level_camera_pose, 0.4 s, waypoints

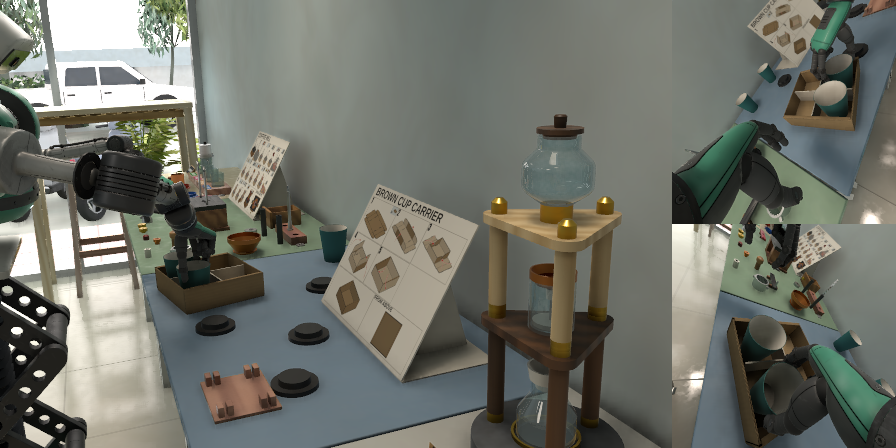R -350 473 1443, -1 100 0, 21 0 98, 71, tips 15 3 124, 24 89 125, 6 90 125, -10 42 56, -22 42 51. L -484 406 1692, -1 100 -1, -98 0 22, 62, tips 15 -8 125, 24 -85 125, 7 -85 125, -10 -40 66, -22 -39 59. Base. Camera 557, -1 25 97, 100 4 0
R412618611499600500521500598071t500500500i500500500m500500500r500500500l500500500 L379601673499600499402500522062t500500500i500500500m500500500r500500500l500500500 B500500500

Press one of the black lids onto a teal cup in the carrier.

R412615611499600500521500598095t500488500i500513500m500513500r500499506l500499504 Li500499500
